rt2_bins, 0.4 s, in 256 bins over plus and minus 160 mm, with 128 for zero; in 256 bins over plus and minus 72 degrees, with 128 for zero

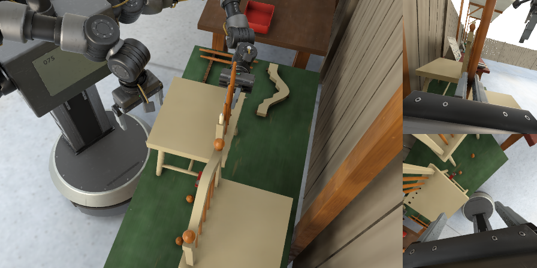R 456 30 534, 0 0 -100, 0 -100 0, 110. L 528 303 398, 53 -85 0, -85 -53 0, 13. Base. Camera 981 -229 1375, -38 34 -86, 66 75 1

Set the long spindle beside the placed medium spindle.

0 128 128 128 128 128 128 0 128 129 120 128 128 128 255 128 128 128
